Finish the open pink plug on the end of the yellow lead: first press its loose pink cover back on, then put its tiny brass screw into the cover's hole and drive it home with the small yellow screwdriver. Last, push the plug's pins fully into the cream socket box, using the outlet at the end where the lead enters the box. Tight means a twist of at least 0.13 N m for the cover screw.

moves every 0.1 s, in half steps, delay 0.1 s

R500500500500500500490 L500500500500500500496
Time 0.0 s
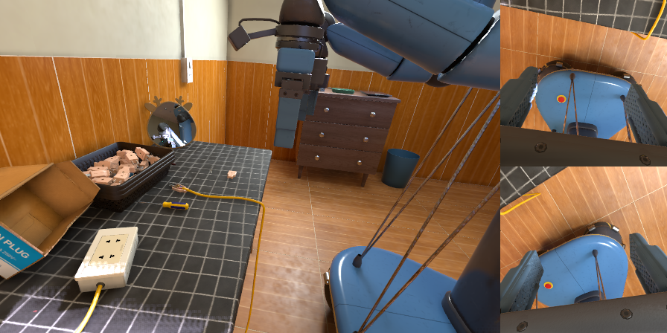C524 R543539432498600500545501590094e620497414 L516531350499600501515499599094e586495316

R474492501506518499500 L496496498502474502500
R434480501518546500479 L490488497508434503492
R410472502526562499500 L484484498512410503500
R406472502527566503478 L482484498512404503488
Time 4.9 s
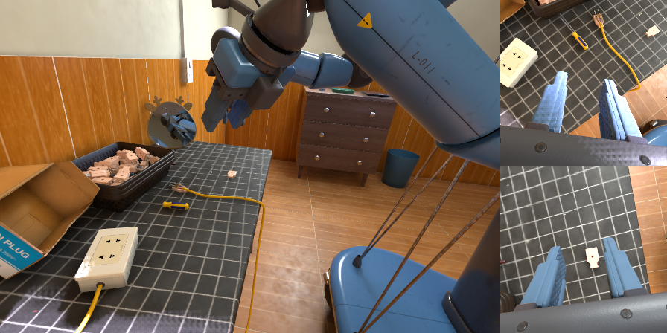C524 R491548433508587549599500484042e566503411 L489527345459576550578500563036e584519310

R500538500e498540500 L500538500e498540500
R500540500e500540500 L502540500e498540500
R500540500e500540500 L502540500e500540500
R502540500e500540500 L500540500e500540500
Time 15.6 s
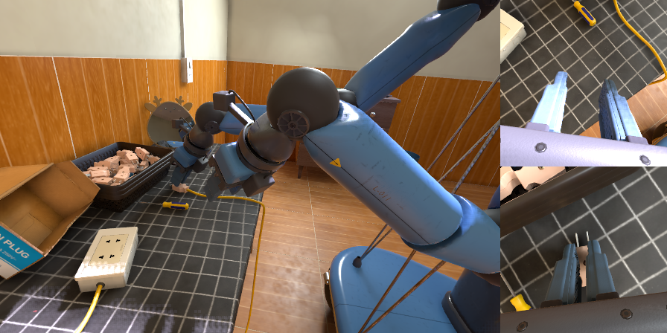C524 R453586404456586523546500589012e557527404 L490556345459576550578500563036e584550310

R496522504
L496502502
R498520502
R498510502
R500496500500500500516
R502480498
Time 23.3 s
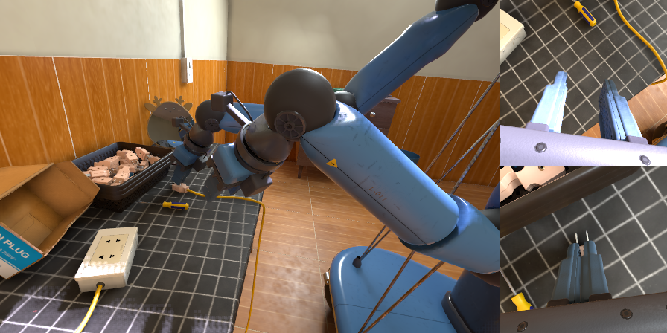C524 R454585404456587523546500589004e558528404 L489557345459576550578500563036e583550310

hold
hold
R502500500500500500514
hold
hold
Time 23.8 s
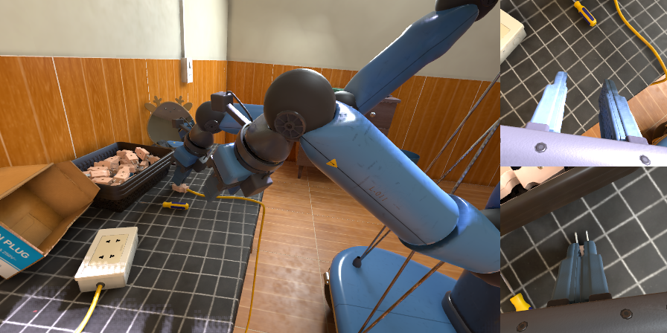C524 R454585404456587523546500589004e558528404 L489557345459576550578500563036e583550310

hold
hold
hold
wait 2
R500482498500500500510
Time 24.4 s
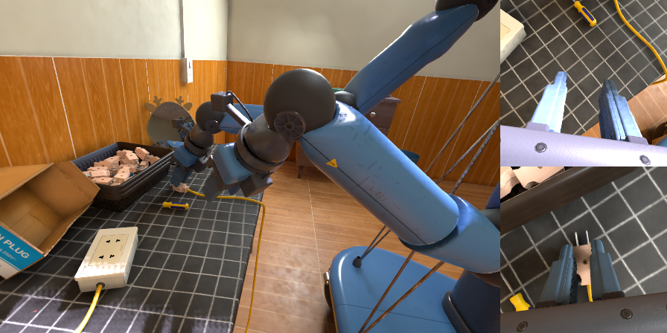C524 R454585404456587523546500589018e558528404 L489557345459576550578500563036e583550310

R500468498
R502476500
R502492500
R500498500
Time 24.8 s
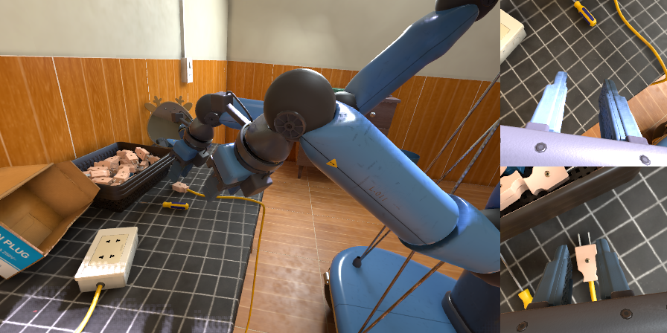C524 R454581404456587523546500589028e559528404 L489557345459576550578500563036e583550310

hold
R499498494500496500500
R496492460500478500500
R491486422500456498504
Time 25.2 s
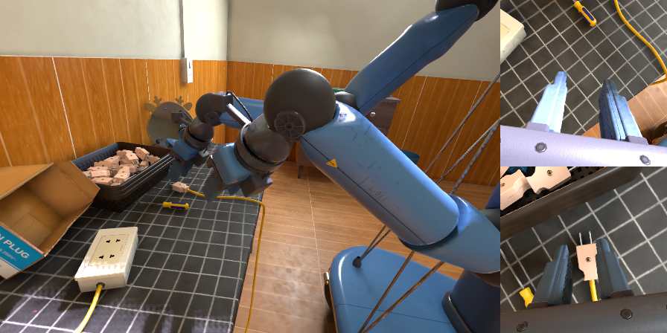C524 R454581403455587521543500590028e559528404 L489557345459576550578500563036e583550310

R491490396500442500500
R490496394500442504500
R495502432500462502500
hold
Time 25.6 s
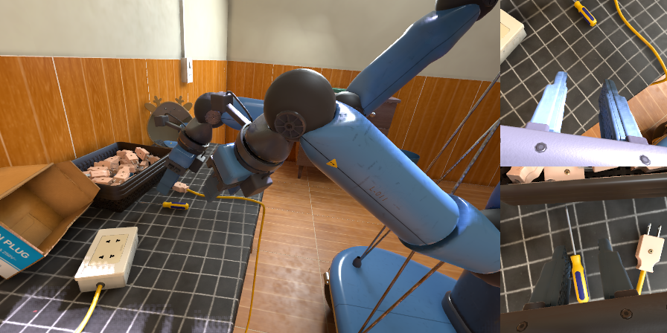C524 R452579382450586503505499600032e559527400 L489557345459576550578500563036e583550310

R500500498498498500500
hold
hold
hold
R504522496500506500494
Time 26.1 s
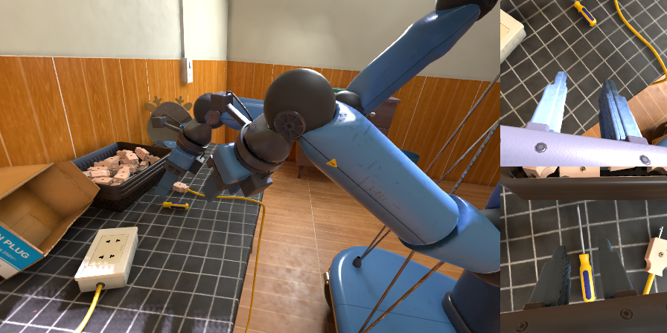C524 R451579381450587501502500600032e559527399 L489557345459576550578500563036e583550310

R505542493500510500500
R504546496500508500500
R502536498
R502520500
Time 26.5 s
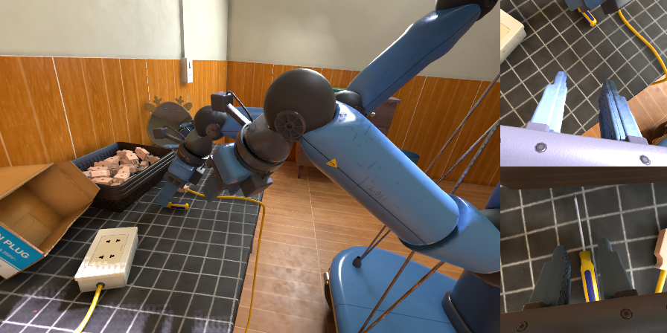C524 R452587380450587504507500600026e558526398 L489557345459576550578500563036e583550310

hold
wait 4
R500500500500500500474
hold
hold
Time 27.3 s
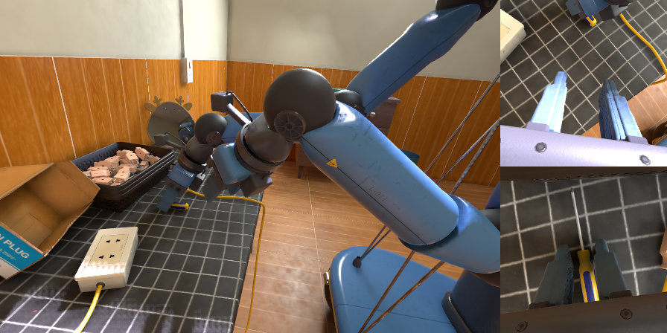C524 R452589380450587504507500600026e558526398 L489557345459576550578500563036e583550310

hold
hold
hold
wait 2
R514480498 L499504510511500507500
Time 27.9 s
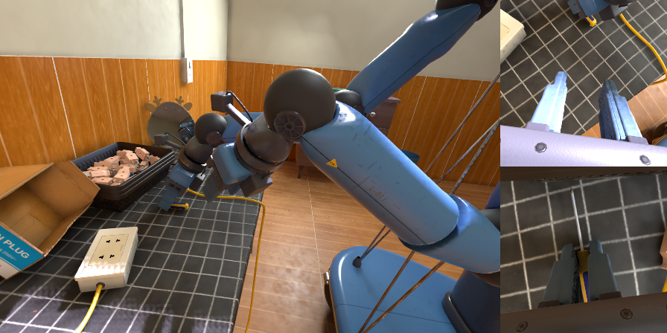C524 R452589380450587504507500600016e558526398 L489557345459576550578500563036e583550310

R530460497 L498510522522502516500
R548448497 L499512526524502519500
R554444496500504498500 L499510526524502519500
R548456497497520494500 L499510526526502519500
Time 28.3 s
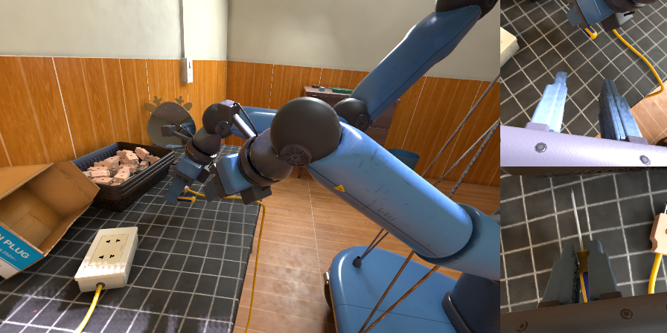C524 R458582379450586504507500600016e565532399 L489559349453566560579500562036e590551309

R540468498495538489500 L499510524526502521500
R534476500493552487500 L499510524526502521500
R530478499493558487500 L501510524526502519500
R530478499497560488500 L501508524524502519500
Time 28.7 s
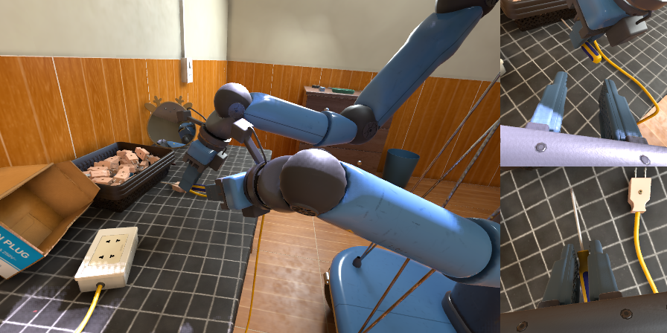C524 R467574379457590512532503595016e567534397 L489561355446545571580499560036e598552308

R530476499499560490500 L501510524524502519500
R530476499499560492500 L501510524526502521500
R528478501501558494500 L498510522524502519500
R518486500502536498500 L491508525515500510500
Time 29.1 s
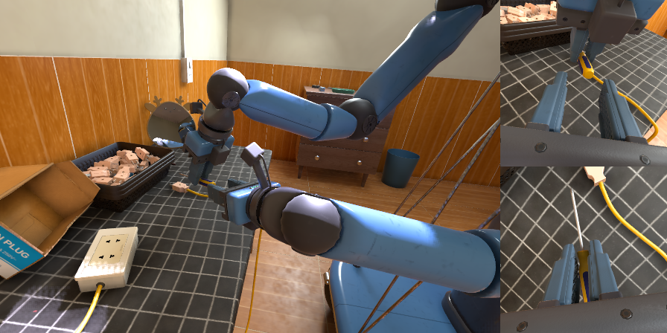C524 R474569379472593526571501571016e563529392 L489563360442522579581500559036e602552308

L481504530
L478504535
R500500500 L475504533
L475506533
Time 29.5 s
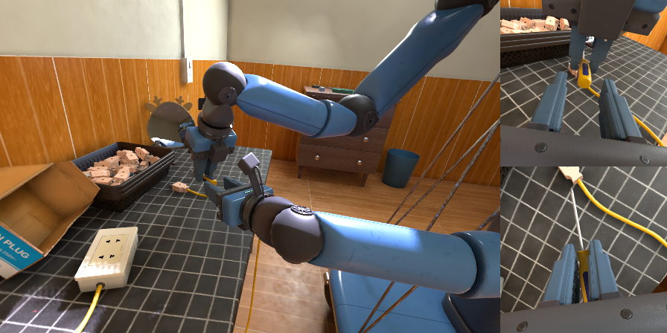C524 R476567379478593531581500559016e562528391 L485565367442514580581500559036e599552309

L477504531
L488502517
L497500506500500500464
hold
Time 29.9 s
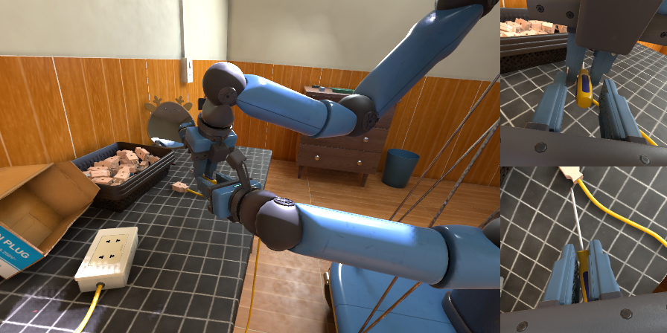C524 R476567379478593531581500559016e562528391 L481566373442514580581500559036e593552310

hold
hold
hold
hold
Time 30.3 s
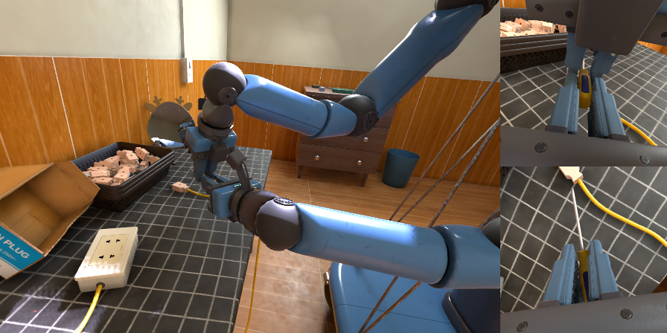C524 R476567379478593531581500559016e562528391 L481566373442514580581500559016e593552310

hold
hold
R500498500500500500521
hold
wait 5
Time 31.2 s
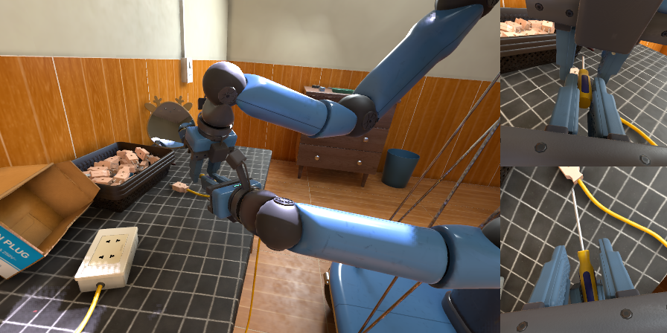C524 R476567379478593531581500559037e562528391 L481566373442514580581500559015e593552310

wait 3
R500480500
R500464504 L503498494
R496466519 L512494466
R492480535 L522490441498502500500
